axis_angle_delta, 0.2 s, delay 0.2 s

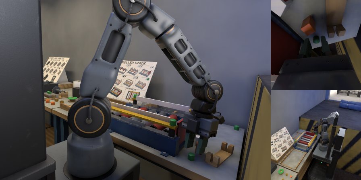R 287 -241 41, -13 4 -99, -26 -97 0, 31. Base. Camera -223 -362 299, 79 59 -17, 60 -80 6

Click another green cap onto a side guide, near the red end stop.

position: -0.3 0.1 -2.1; rotation: -0.90 0.43 -0.03 0.1; gripper: 0.0
base: 0.0 0.0 0.0
